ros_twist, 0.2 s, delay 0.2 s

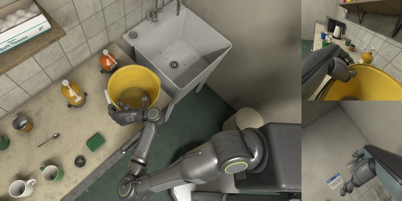R 681 59 1751, 1 100 -7, 92 2 39, 114, tips 18 -13 147, 25 124 148, 5 125 149, -15 125 145, -33 123 122. L 346 693 1066, 65 52 -56, 57 -81 -9, 11, tips 18 -41 148, 25 -77 150, 5 -62 148, -15 -65 145, -32 -67 130. Camera -52 543 2111, 38 -3 -92, 3 -100 5

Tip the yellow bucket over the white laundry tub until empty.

right_twist: {linear: {x: 0.000, y: 0.000, z: 0.000}, angular: {x: 0.00, y: 0.00, z: 0.00}}
right_gripper: {position: 0.114}
right_thumb: {thumb_x: 0.000, thumb_y: 0.000, thumb_z: 0.000}
right_index: {index_x: 0.000, index_y: 0.000, index_z: 0.000}
right_middle: {middle_x: 0.000, middle_y: 0.000, middle_z: 0.000}
right_ring: {ring_x: 0.000, ring_y: 0.000, ring_z: 0.000}
right_little: {little_x: 0.000, little_y: 0.000, little_z: 0.000}
left_twist: {linear: {x: -0.001, y: 0.000, z: 0.000}, angular: {x: 0.00, y: 0.00, z: 0.00}}
left_gripper: {position: 0.000}
left_thumb: {thumb_x: 0.000, thumb_y: 0.000, thumb_z: 0.000}
left_index: {index_x: 0.000, index_y: 0.000, index_z: 0.000}
left_middle: {middle_x: 0.000, middle_y: 0.000, middle_z: 0.000}
left_ring: {ring_x: 0.000, ring_y: 0.000, ring_z: 0.000}
left_little: {little_x: 0.000, little_y: 0.000, little_z: 0.000}
